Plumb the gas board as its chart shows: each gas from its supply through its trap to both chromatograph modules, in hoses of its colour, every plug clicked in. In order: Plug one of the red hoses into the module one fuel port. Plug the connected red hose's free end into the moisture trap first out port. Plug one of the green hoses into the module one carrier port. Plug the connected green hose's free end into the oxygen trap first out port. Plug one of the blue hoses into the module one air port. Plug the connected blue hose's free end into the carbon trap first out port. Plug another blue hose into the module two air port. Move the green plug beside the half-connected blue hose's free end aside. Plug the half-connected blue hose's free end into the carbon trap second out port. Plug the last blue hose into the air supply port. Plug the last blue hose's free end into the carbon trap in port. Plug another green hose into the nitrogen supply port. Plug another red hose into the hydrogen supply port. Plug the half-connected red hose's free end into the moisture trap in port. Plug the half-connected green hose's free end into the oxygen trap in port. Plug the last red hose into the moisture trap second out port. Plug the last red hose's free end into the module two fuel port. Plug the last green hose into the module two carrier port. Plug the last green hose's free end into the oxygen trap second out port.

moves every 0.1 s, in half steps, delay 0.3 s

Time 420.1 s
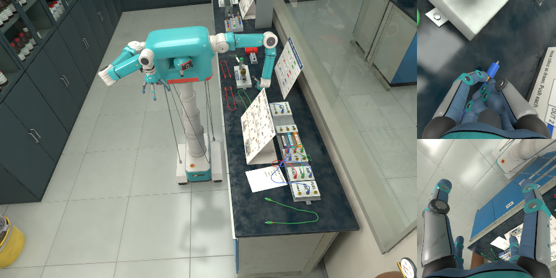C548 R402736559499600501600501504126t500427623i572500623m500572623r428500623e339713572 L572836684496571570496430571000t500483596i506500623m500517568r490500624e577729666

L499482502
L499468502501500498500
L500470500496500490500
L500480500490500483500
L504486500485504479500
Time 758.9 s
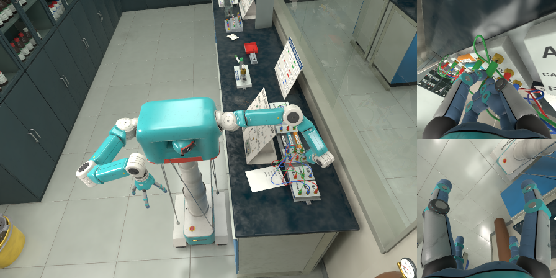C548 R409765410499600501600501504126t500427623i572500623m500572623r428500623e346742423 L617825502484569571515573433000t500482596i508500624m500517567r493500624e584739498

L500510500i494500496r503500497
L500512500i493500496r505500497
L500514500i492500498r507500498
L502516501
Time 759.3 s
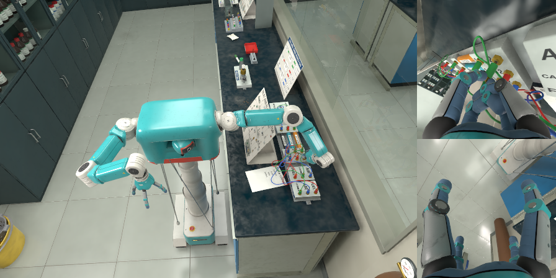C548 R409765410499600501600501504126t500427623i572500623m500572623r428500623e346742423 L617826502484569571515573433000t500482596i508500622m500516567r491500623e584740497

L503518499i499500502r505500500
L501520498i500500502r508500499
Lr510500498
L499514502i498500500r511500497
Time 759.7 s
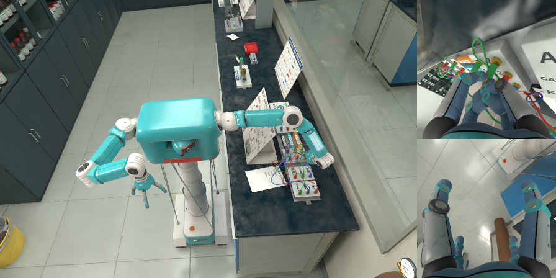C548 R409765410500600501600500504126t500427623i572500623m500572623r428500623e346742423 L617827502484569571515573433000t500482596i507500623m500517567r491500624e584741496

Li495500498r511500496
Li493500497r510500495
L501514503
L501508503
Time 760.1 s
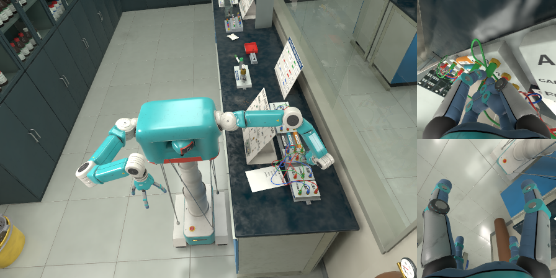C548 R409765410500600501600500504126t500427623i572500623m500572623r428500623e346742423 L617827502484568571515573433000t500482596i509500625m500516567r494500625e584742495

L501500503
L501496503
L501494503i497500498r499500498
Li495500496r496500499
Li495500495r494500499
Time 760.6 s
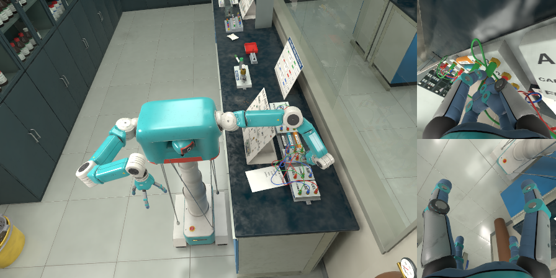C548 R409765410499600501600501504126t500427623i572500623m500572623r428500623e346742423 L617827502484569571515573433000t500482596i509500625m500517567r494500625e584741496

Li494500494r497500498
Li493500495r501500499
Li506500499r492500500
Li510500500r490500501
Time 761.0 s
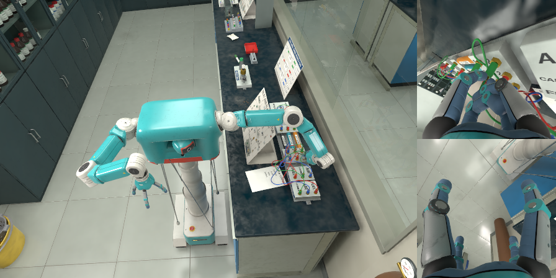C548 R409764410499600501600501504126t500427623i572500623m500572623r428500623e346742423 L617827502484569571515572433000t500482596i507500622m500517567r489500623e584741497

Li510500500
Li513500501
Li509500503
Li505500503
